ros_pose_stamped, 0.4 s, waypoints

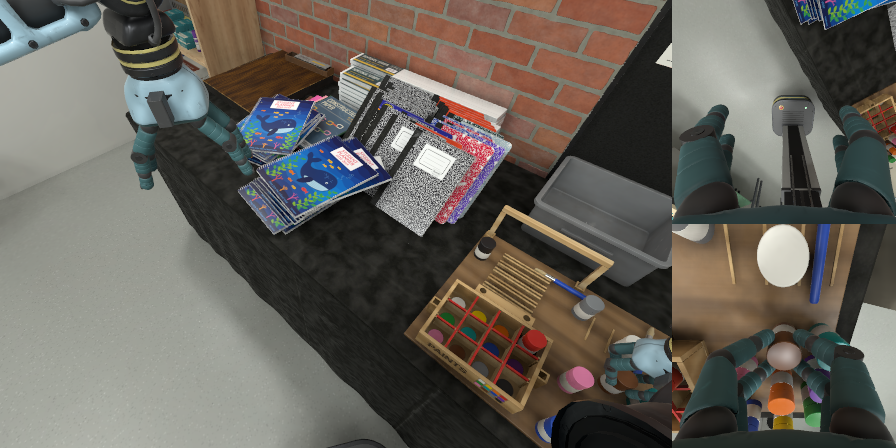R 160 -587 63, 0 0 -100, -81 -59 0, 18, tips 19 -17 131, 19 17 131, -19 16 132, -19 -16 131. L 503 96 426, 0 0 -100, 0 -100 0, 112, tips 19 66 131, 19 -66 131, -19 -66 131, -19 66 131. Base. Camera 127 -18 718, 62 -13 -78, -21 -98 0
right_pose: {position: {x: 0.1598, y: -0.5868, z: 0.0628}, orientation: {x: 0.891, y: -0.454, z: -0.001, w: 0.001}}
right_gripper: {position: 0.0178}
right_thumb: {thumb_x: 0.0188, thumb_y: -0.0170, thumb_z: 0.1308}
right_index: {index_x: 0.0186, index_y: 0.0171, index_z: 0.1309}
right_middle: {middle_x: -0.0186, middle_y: 0.0164, middle_z: 0.1316}
right_ring: {ring_x: -0.0186, ring_y: -0.0161, ring_z: 0.1312}
left_pose: {position: {x: 0.5030, y: 0.0963, z: 0.4263}, orientation: {x: -1.000, y: 0.000, z: 0.001, w: 0.001}}
left_gripper: {position: 0.1117}
left_thumb: {thumb_x: 0.0186, thumb_y: 0.0661, thumb_z: 0.1310}
left_index: {index_x: 0.0186, index_y: -0.0661, index_z: 0.1310}
left_middle: {middle_x: -0.0186, middle_y: -0.0661, middle_z: 0.1310}
left_ring: {ring_x: -0.0186, ring_y: 0.0661, ring_z: 0.1310}
base: {forward: 0.0000, left: 0.0000, turn_left: 0.000}

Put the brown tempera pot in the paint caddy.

right_pose: {position: {x: 0.1688, y: -0.5688, z: 0.1140}, orientation: {x: 0.891, y: -0.454, z: -0.001, w: 0.000}}
right_gripper: {position: 0.0000}
right_thumb: {thumb_x: 0.0189, thumb_y: 0.0007, thumb_z: 0.1237}
right_index: {index_x: 0.0186, index_y: -0.0077, index_z: 0.1198}
right_middle: {middle_x: -0.0186, middle_y: -0.0073, middle_z: 0.1201}
right_ring: {ring_x: -0.0186, ring_y: 0.0053, ring_z: 0.1208}
left_pose: {position: {x: 0.5032, y: 0.0961, z: 0.4263}, orientation: {x: -1.000, y: 0.000, z: 0.000, w: 0.000}}
base: {forward: 0.0000, left: -0.0001, turn_left: 0.001}
